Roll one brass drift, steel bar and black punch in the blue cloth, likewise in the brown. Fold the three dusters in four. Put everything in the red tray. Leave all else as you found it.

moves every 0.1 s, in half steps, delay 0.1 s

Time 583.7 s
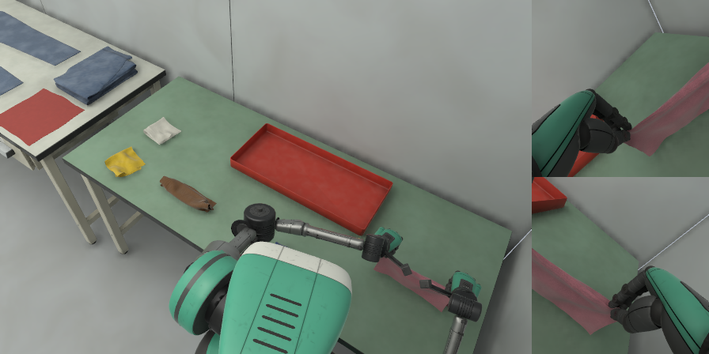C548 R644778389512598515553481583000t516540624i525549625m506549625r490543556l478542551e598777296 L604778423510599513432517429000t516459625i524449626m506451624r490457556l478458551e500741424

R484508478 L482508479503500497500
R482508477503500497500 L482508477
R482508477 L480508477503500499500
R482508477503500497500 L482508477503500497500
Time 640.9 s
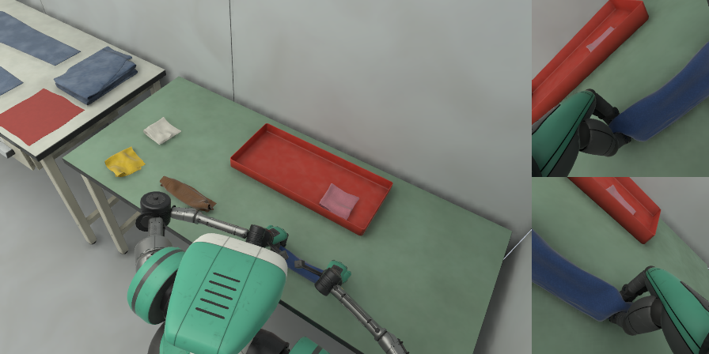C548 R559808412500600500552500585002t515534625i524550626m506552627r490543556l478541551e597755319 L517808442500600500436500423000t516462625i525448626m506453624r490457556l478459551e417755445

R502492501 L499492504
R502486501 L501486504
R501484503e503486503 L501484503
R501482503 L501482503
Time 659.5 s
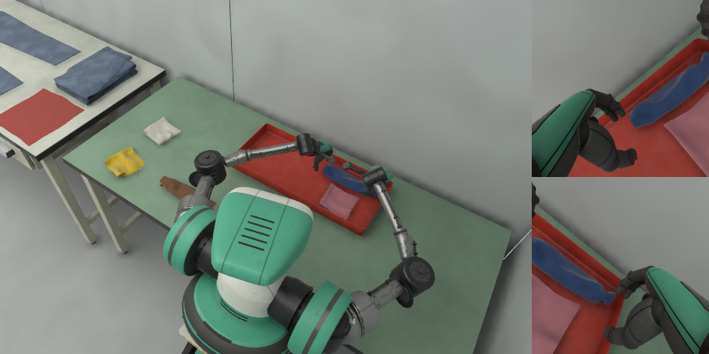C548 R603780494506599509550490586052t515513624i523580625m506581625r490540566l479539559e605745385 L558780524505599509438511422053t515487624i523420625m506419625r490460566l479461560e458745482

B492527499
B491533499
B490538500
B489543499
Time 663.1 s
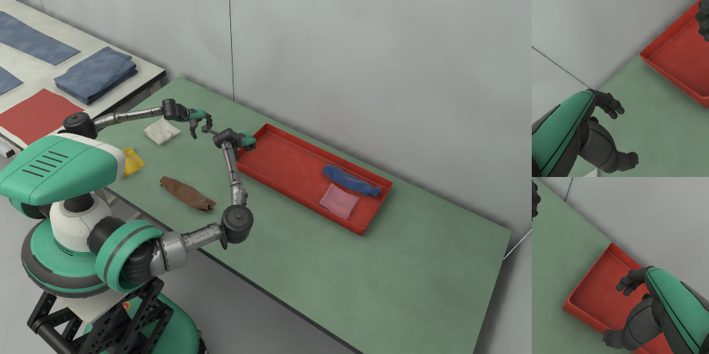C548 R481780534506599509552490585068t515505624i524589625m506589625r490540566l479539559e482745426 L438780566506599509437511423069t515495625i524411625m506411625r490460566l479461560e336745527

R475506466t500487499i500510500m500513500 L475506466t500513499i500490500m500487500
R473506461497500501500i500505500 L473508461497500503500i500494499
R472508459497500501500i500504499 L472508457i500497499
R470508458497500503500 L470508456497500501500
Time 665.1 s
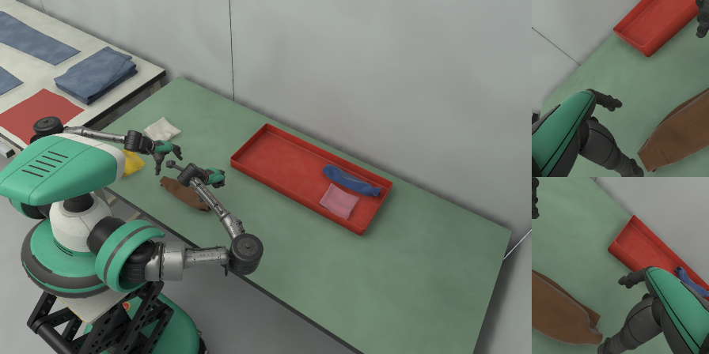C548 R453789493501600501553498585096t515490623i524601626m506604625r490540566l479539559e490749403 L409789525501600501436502423096t515511624i524398626m506396625r490460566l479461560e309749525

R485506476 L484504478497500501500
R489504484 L489504484497500501500
R494502492499500502500 L494502492
hold
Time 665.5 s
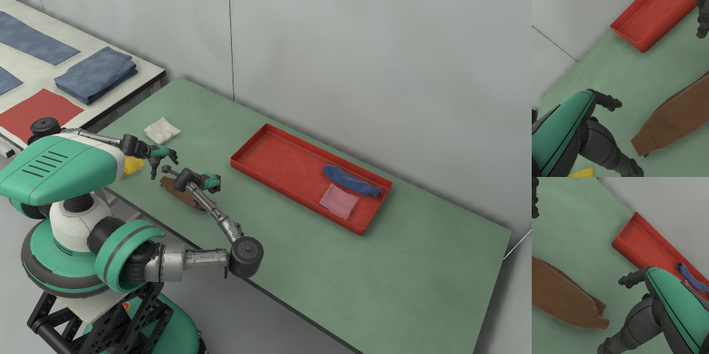C548 R450790489501600500553499585096t515490623i524601626m506604625r490540566l479539559e490750401 L406790521500600500436500423096t515511624i524398626m506396625r490460566l479461560e307749524

R500498500
L500498500
Rt500507501i500500499m500497500 Lt500495501i500501500m500502500
R500504500t500509501i500495500m500492500 L501502498t500493501i500506500m500508500
R500508500i500492500m500488500 L501508498i500509500m500512500e500496500
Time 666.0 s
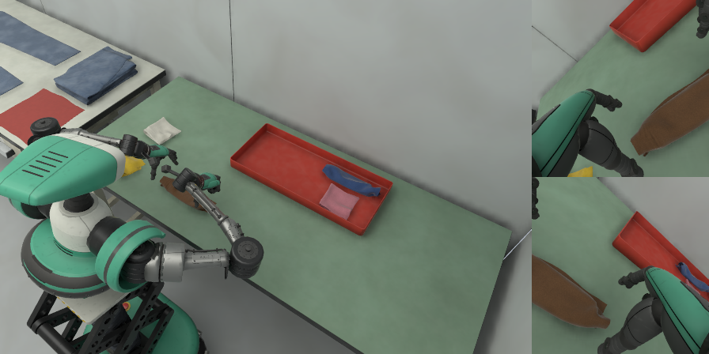C548 R449790489500600500553500585096t515491624i524600626m506604625r490540566l479539559e490750400 L406790521500600500436500423096t515509624i524399626m506396625r490460566l479461560e307749524

R498514499t500505500i500495498m500490500 L501516498t500496500i500506499m500505500
R498518499t500505500m500495500 L498518499t500496500i500501499m500504500
R499524497t500506500i500506499m500498500 L498524499t500496500i500500499
R499524497t501518500i500498501m500491499r500500498l500500498 L498524499i500501500
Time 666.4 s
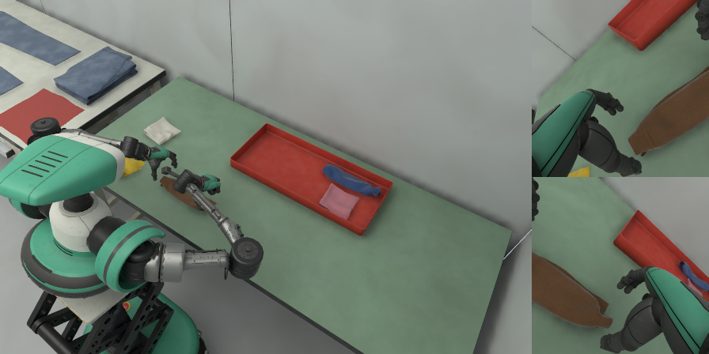C548 R449792489500600500553500585076t515501624i524591625m506592625r490540566l479539559e490751400 L406792520500600500436500423080t515502625i523407626m506405625r490460566l479461560e307749524

R499524497t500504500i500495500m500498500r500500501l500500501 L501524498t500488501i500507501m500507500r500500498l500500498
R500524500t500496500i500496500m500502500r500500501l500500501 L501522498t500499500i500501500m500501500r500500501l500501500
R500524500 L501522498i500498500m500499500r500500501
R498524499498500499500m500502500 L499524497m500497500l500500501
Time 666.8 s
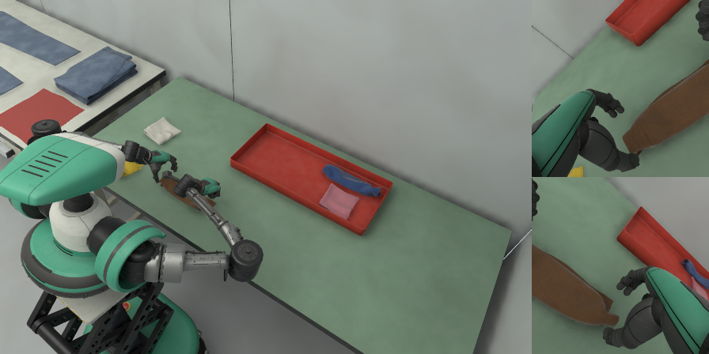C548 R449797488500600500553500585066t515508625i523589626m506589625r490540566l479539560e490753399 L406797520500600500436500423068t515494625i523411626m506411625r490460565l478461559e306751523

R499524497 L499524497
R499524497 L498524499
R501524498 L500524500
R500524500e500502500 L501524498
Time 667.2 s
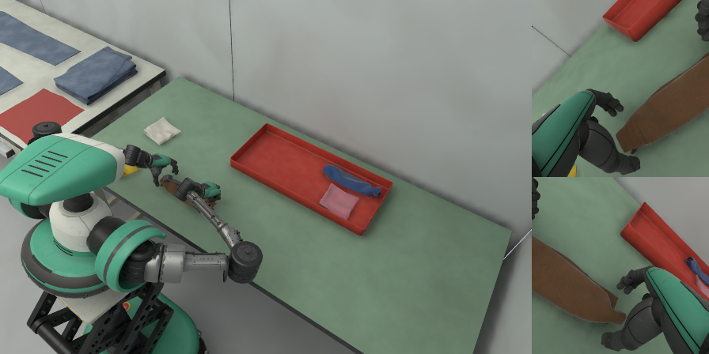C548 R449802488500600499553501585072t515504625i524590626m506590625r490540566l478539560e489755399 L406802520500600500436500423075t515498625i523408626m506408625r490460566l478461560e306753523

R500522500 L501522498
R498520499 L500520500
R498516499 L500516500
R498512499 L501512498
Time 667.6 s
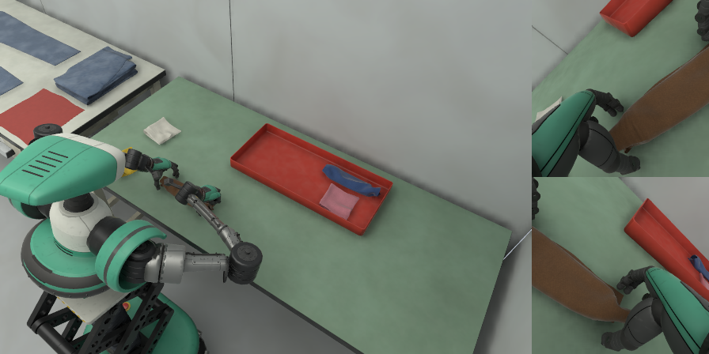C548 R449807488500600499553501585072t515504625i524590626m506590625r490540566l478539560e489756399 L406807520500600500436500423075t515498625i523408626m506408625r490460566l478461560e306755522

hold
hold
L498502499497500501500
Lm500499500
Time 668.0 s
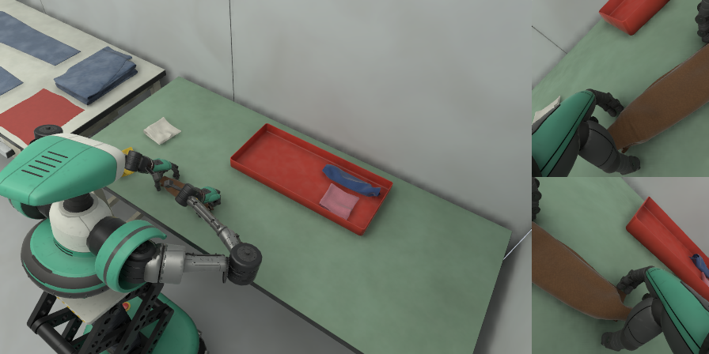C548 R449809488500600499553501585072t515504625i524590626m506590625r490540566l478539560e489757399 L406808520500600500436500423075t515498625i523408626m506408625r490460566l478461560e306756522

hold
Rt500502500i500499500m500497500 Lt500499500i500501500m500503501
Rt500504500i500497500m500495500 Lt500496500i500503500m500505501
Rt500504500m500495500 Li500503500
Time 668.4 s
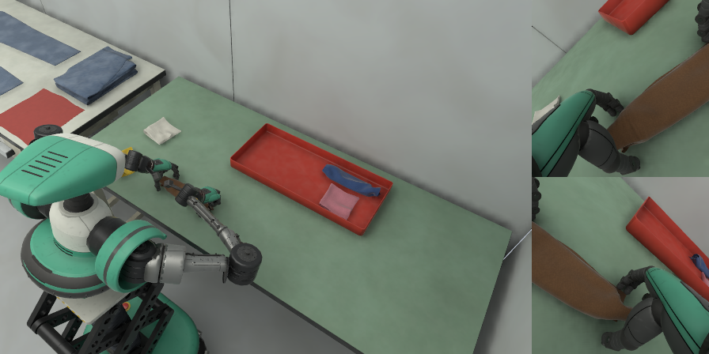C548 R449809488500600499553500585070t515505625i524590626m506589625r490540566l478539560e489757399 L406808520500600500436500423075t515498625i523408626m506408625r490460566l478461560e306756522

Rt500504500i500497500m500495500 Lt500496500i500503500m500505500
Rt500504500i500497500m500495500 Lt500497500i500503500m500505500
Rt500504500i500497500m500495500 Lt500497500i500503500m500505500
Rt500504500i500497500m500495500 Lt500497500i500504500m500505500
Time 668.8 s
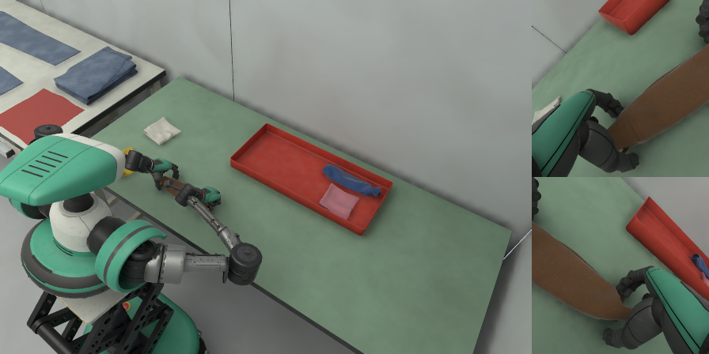C548 R449809488500600499553500585059t515510625i523586626m506582625r490540566l478539560e489757399 L406808520500600500436500423066t515493625i523413626m506411625r490460566l478461560e306756522

Rt500504500i500497500m500495500 Lt500497500m500505500
Rt500504500i500496500m500495500 Lt500497500i500504500m500505500
Rt500504500i500496500m500495500 Lt500497500i500504500m500505500
Rt500504500i500496500m500495500 Lt500497500i500504500m500505500
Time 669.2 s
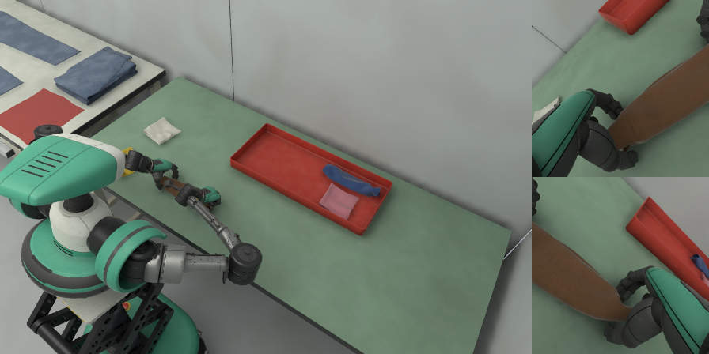C548 R449809488500600499553500585049t515514625i523582626m506576625r490540566l478539560e489757399 L406808520500600500436500423058t515490625i523417626m506416625r490460566l478461560e306756522

Rt500504500i500495500m500495500 Lt500496500i500504500m500505501
Rt500504500i500495500m500495500 Li500505500m500505501
Rt500504500i500494500m500495500 Lt500496500i500505500m500505500
Rt500504500i500494500m500495500 Lt500496500i500505500m500506500
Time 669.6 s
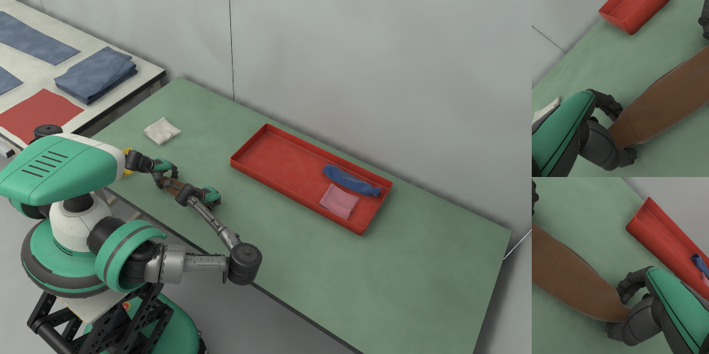C548 R449809488500600499553500585039t515519625i524576626m506570625r490540566l478539560e489757399 L406808520500600500436500423050t515486625i523422626m506420626r490460566l478461560e306755522

Rt500504500i500493500m500495500 Lt500496500i500506500m500505500
Rt500505500i500493500m500495500 Lt500496500i500506500m500505500
Rt500505500i500492499m500495500 Lt500496500i500506500m500505500
Rt500505500i500492499m500495500 Lt500495500i500507500m500505500
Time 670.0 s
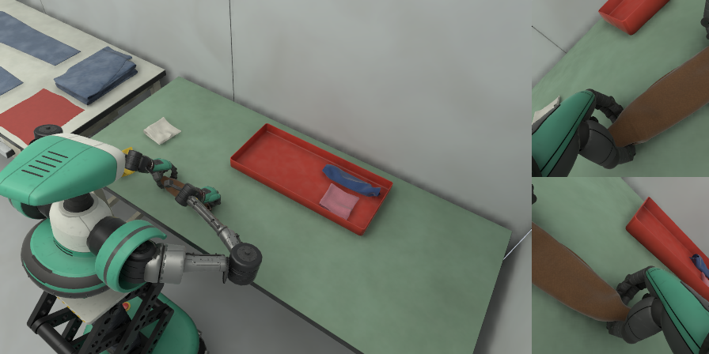C548 R449809488500600499553500585027t515524625i524569626m506563625r490540566l478539560e489757399 L406808520500600500436500423039t515481625i524427626m506427625r490460566l478461560e306755522

Rt500505500i500493500m500495500 Lt500495500i500507500m500505500
Rt500505500i500494500m500495500 Lt500495500i500508499m500505500
Rt500505500i500494500m500495500 Lt499495500i500509499m500505500
Rt500506500i500492500m500495500 Lt499495500i500508499m500505500
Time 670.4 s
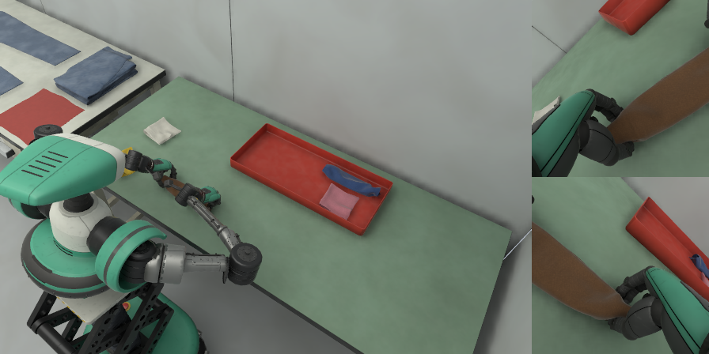C548 R449809488500600499553500585014t515530625i524562626m506557626r490540566l478539560e489757399 L406808520500600499436500423027t516475625i524433626m506433625r490460566l478461560e306755522

Rt500506500i500492500m500494500 Lt500494500i500507500m500505500
Rt500506500i499491499m500494500 Lt500494500i500506500m500505500
Rt500507499i499490498m500494499 Lt500493500i499507500m500505500
Rt500509499i499494498m500494499 Lt500494499i499508499m500505500
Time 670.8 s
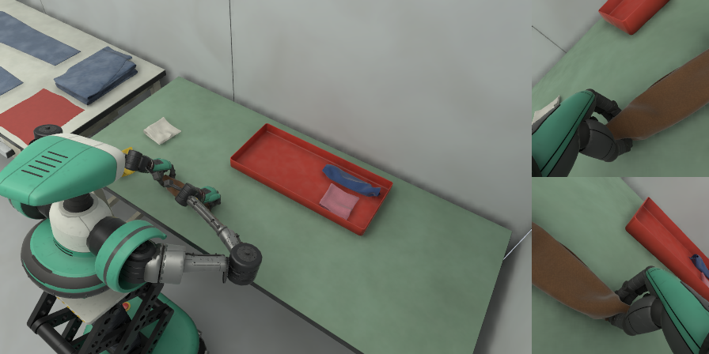C548 R449809488500600500553500585005t515534626i525556627m506551626r490540566l478539560e489757399 L406808520500600499436500423014t515469625i524440626m506440625r490460566l478461560e306755522

Rt500512496i498492497m500494497 Lt500493499i499509499m500505500
Rt502528489i496485494m498487492r500500497l501500498 Lt500494500i500509499m500505500
R500502500t504540480i494479491m497481488 Lt500495500i500509498m500506500
Rt505543477i493478490m496479487r500500497l501500497 Lt500493499i499504498m500506499
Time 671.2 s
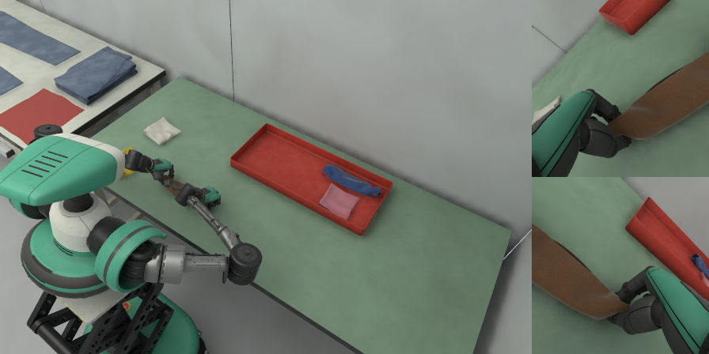C548 R449809488500600499553500585001t516535625i525552626m509550626r490540564l479539559e489757399 L406808520500600499436500423004t515464625i525446627m506445626r490460566l478461560e306755522

Rr500500497l501500497 Lt500497499i498503499m500506499
Lt500494499i498504499m500502499
Rr500500497l500500498 Lt502480493i497512496m499507495r500500498l501500499
Rl500500498 Lt504466485i495519492m498514491r500500497l501500497
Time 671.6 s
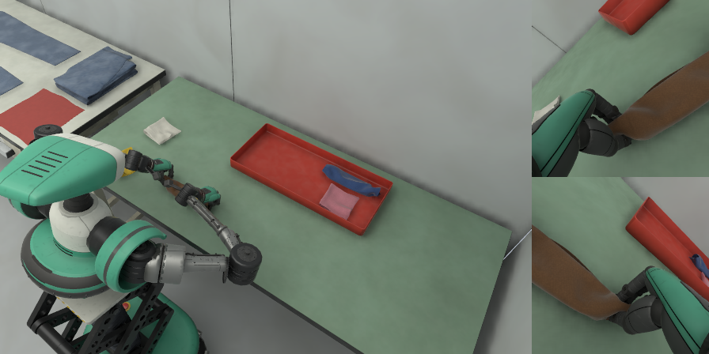C548 R449809488500600499553500585000t516535625i525551626m506550626r490540561l479539555e489757399 L406808520500600499436499423002t515464626i525446627m506448626r490460566l478461560e306755522

Rr500501497l500500498 Lt506457477i493524489m498519488r500500497
Rr500501497l500501498 Lr500500497l501500497
Lr500500497
Rr500501498l500501499 Lr500500497l500500498
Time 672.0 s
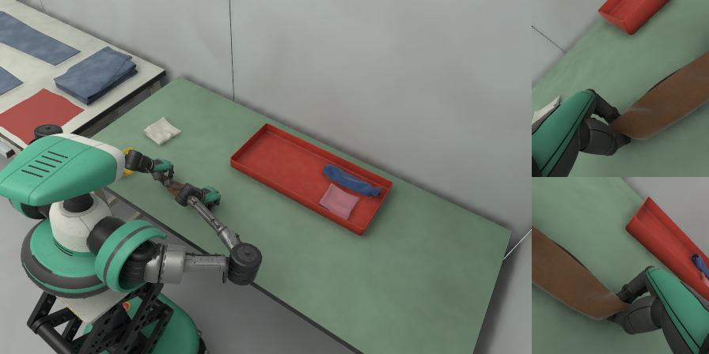C548 R449809488500600499553500585000t516535625i525551626m506550626r490541558l479540553e489757399 L406808520500600499436499423000t515462625i524447627m507449625r490460562l479461556e306755522

Rl500501499 Lr500500497l500500498
Rr500501499 Ll500500498
Rr499501499l500501499 Lr500499497l500499498
Rr499502499 Ll500499498
hold
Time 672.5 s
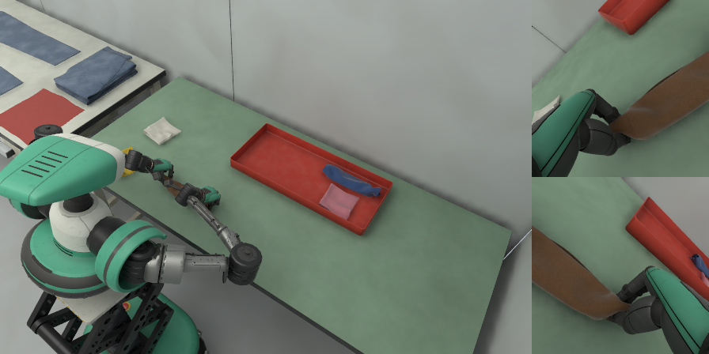C548 R449809488500600499553500585000t516535625i525551626m506550626r490542556l478541551e489757399 L406808520500600499436499423000t515462625i524447626m507449625r491460558l479460553e306755522

Lr499499499l500499499
hold
Lr500499499l500499499
Lr500499499l500499499
Lr500498499
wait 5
R500498500 L500500500
R500494500 L500498500
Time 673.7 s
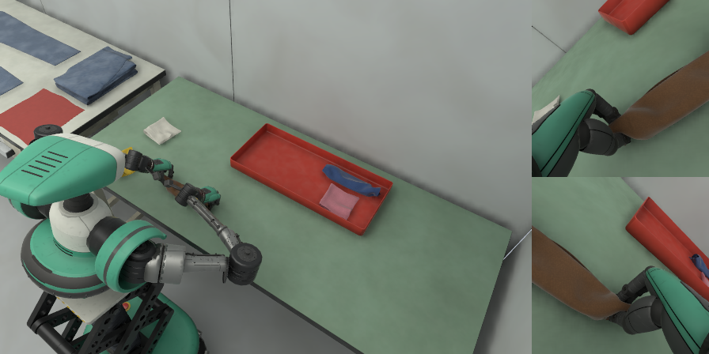C548 R449809488500600499553500585000t516535625i525551626m506550626r490543556l478542551e489757399 L406808520500600499436499423000t515462625i524447626m507449625r490457556l478458551e306755522

R501490503 L499492502
R501484503 L499486502
R501480503 L499482502m498519489
R500480500 L502482501i493523489e503486505
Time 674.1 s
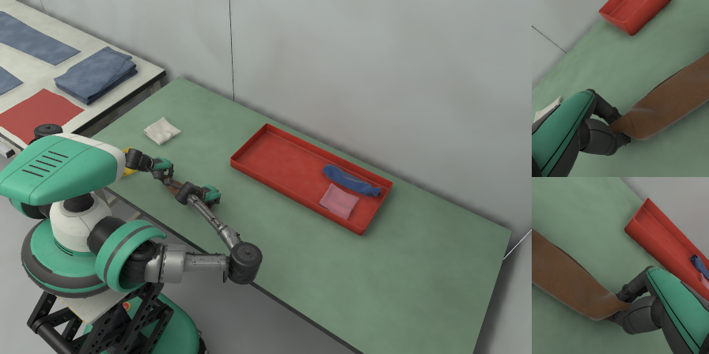C548 R449807488500600499553501585000t516535625i525551626m506550626r490543556l478542551e489756399 L406807520500600499436499423000t515462625i524447626m506449625r490457556l478458551e306755522

R500482500 L502482501
R502480501 L502482501t505458477
R501478503 L501480503
R502476501 L499478502
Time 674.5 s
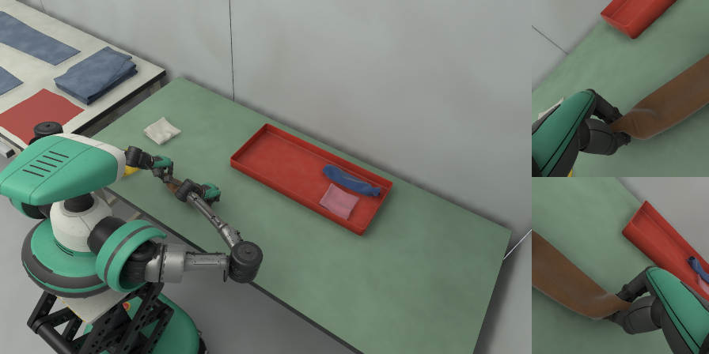C548 R449803489500600499553501585000t516535625i525550626m506550626r490543556l478542551e489755400 L406804520500600499436499423000t515462625i526448626m506451625r490457556l478458551e307753523

R500480500 L499480502
R500480500 L499480502m498517489
R500482500 L499478502
R502480501 L500478500
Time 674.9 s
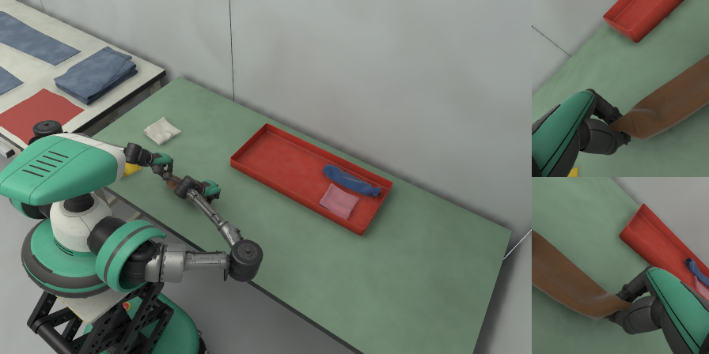C548 R449800489500600499553500585000t516535625i525551626m506550626r490543556l478542551e490754400 L406800521500600499436499423000t515461625i526448626m506451625r490457556l478458551e307752523

R502484501 L500482500
R500488500 L500488500t505458477
hold
hold
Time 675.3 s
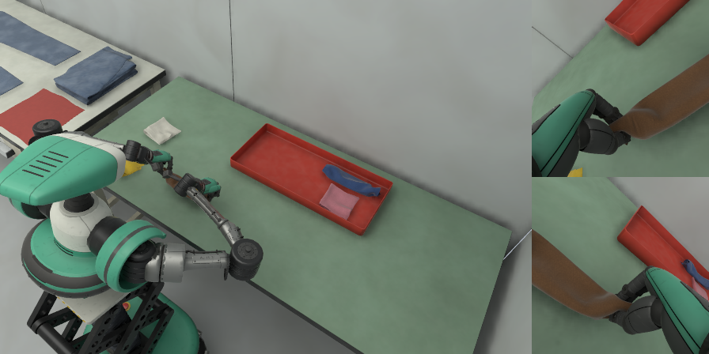C548 R450797489500600499553500585000t516535625i525550626m506550626r490543556l478542551e490753400 L406797521500600499436499423000t516461625i526448626m507451625r490457556l478458551e307751524

Lm497518489
R501496498 Li491523489
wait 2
R500492500 L500492500
R501486503502500501500 L501486503503500499500
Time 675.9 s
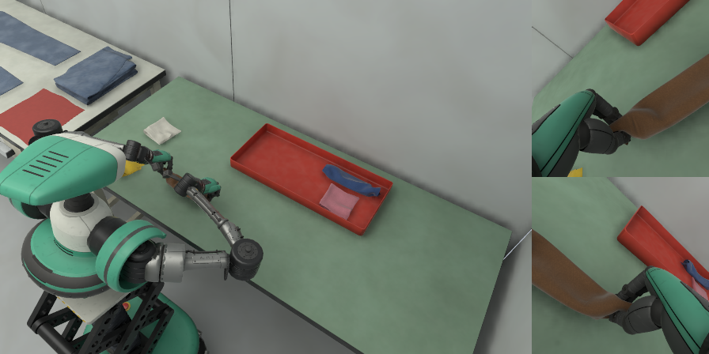C548 R450797489500600499553500585000t516535625i525551626m506550626r490543556l478542551e490753400 L406797521500600499436499423000t516461625i525447626m506451625r490457556l478458551e307751524

R503478503503500499500 L503476505
R505470504503500499500 L503470505503500497500
R506464508505500497500e503482505 L504464508505500497500
R507460511505500497500e503480505 L507460511506500496500
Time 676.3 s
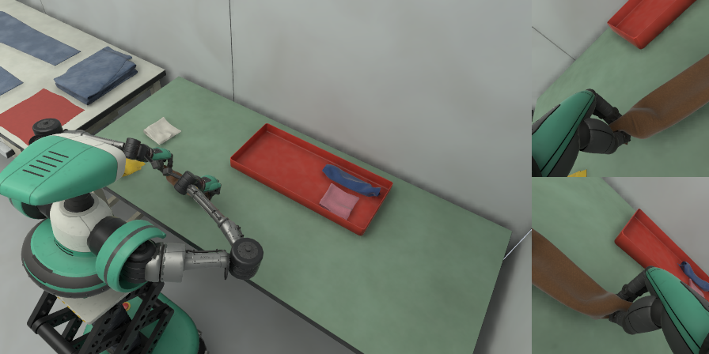C548 R450794490501600500553499585000t516535625i525551626m506550626r490543556l478542551e490752401 L407794522501600500436501423000t515461625i525447626m507451625r490457556l478458551e307750524

R509462511506500496500e503484505 L510462514506500496500
R513462513e501488504 L510464514
R512470515505500497500e501490504 L510470514505500497500
R513472517505500497500 L511472516506500496500
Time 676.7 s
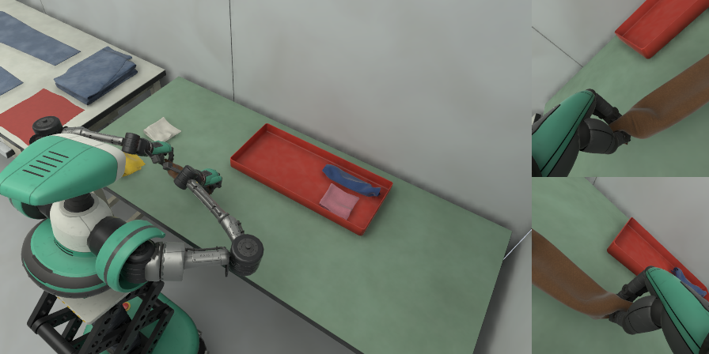C548 R452787493503600504553495585000t516535625i525551626m506550626r490543556l478542551e490749402 L409787525503600504436505423000t516461625i525447626m507451625r490457556l478458551e309748525

R513478517506500496500 L513480517506500496500
R516478520 L514478520
R518480521505500497500 L516478522503500497500
R518480521505500497500 L518480523504500495500
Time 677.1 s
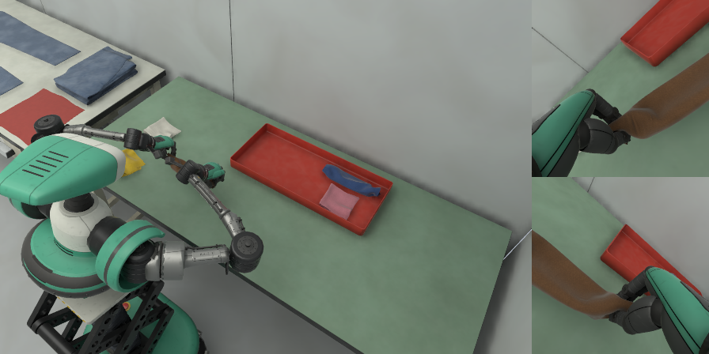C548 R455783497506600507553491585000t516535625i525551626m506550626r490543556l478542551e490747403 L412783528505600507436509423000t516460625i525447626m507451625r490457556l478458551e311747525

R518480523506498496500 L518482523506500496500
R519480525506498496500 L519482525506500496500
R523484527505500497500 L521482526506500496500
R525484527505500497500 L522484529e513492504
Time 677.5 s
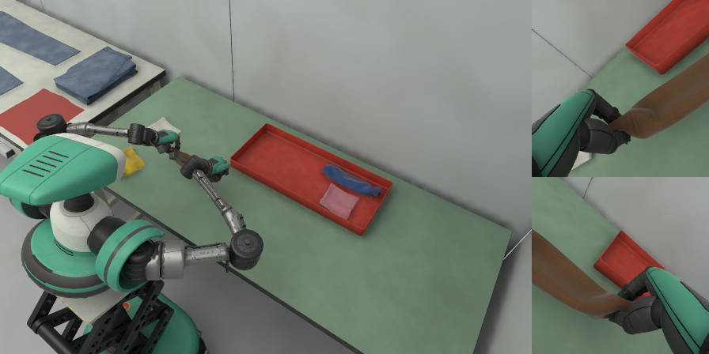C548 R459779502508599510552487585000t516535625i525551626m506550626r490543556l478542551e490747405 L416779534507599510437512424000t516461625i525447626m507451625r490457556l478458551e313747526

R524486529505500497500 L524486529503500497500e513492504
R526486530505500497500 L525486532506500496500
R528488530505500497500 L525488532506500496500
R527490532505500497500 L527490532506500496500
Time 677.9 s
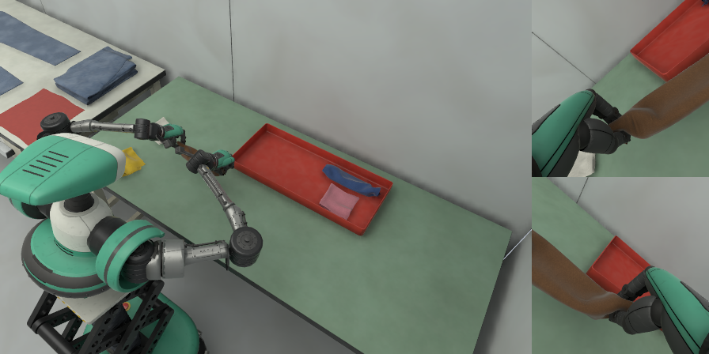C548 R464777509510599513552484584000t516535625i525551626m506550626r490543556l478542551e490746407 L421777540509599513437516424000t516461625i525447626m507451625r490457556l478458551e317746527

R526492530505500497500 L524492529
R523494527503500497500e499494510 L521494526503500497500
R517496518503500497500e500494506 L516494520503500497500
R511494512e499496504 L512496515
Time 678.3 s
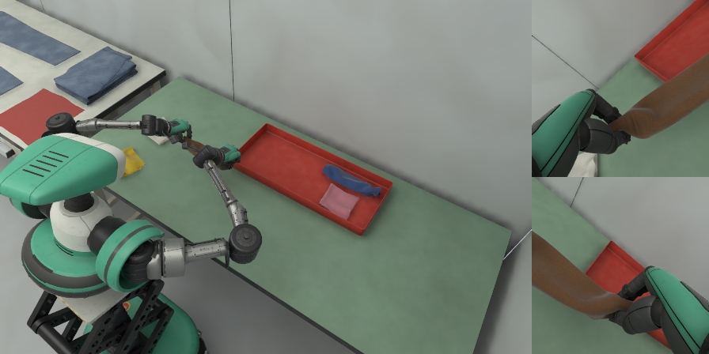C548 R470776515511598515551481584000t516535625i525551626m506550626r490543556l478542551e489746410 L426776546511598515437519424000t516461625i525447626m507451625r490457556l478458551e321746527

R506496506
L499494502
hold
L498496499
